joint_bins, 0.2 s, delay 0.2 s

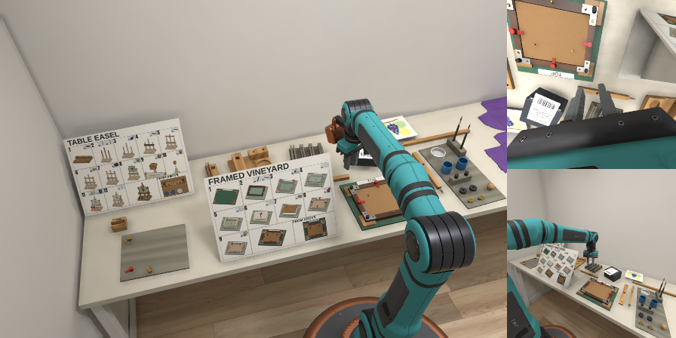R joints 4 -12 113 0 79 -27, 529 -30 943, 0 0 -100, -40 91 0, 26. Base. Camera -475 451 2008, 70 -10 -70, -20 -98 -6

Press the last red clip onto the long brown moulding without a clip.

112 136 111 128 137 144 60 128 128 128
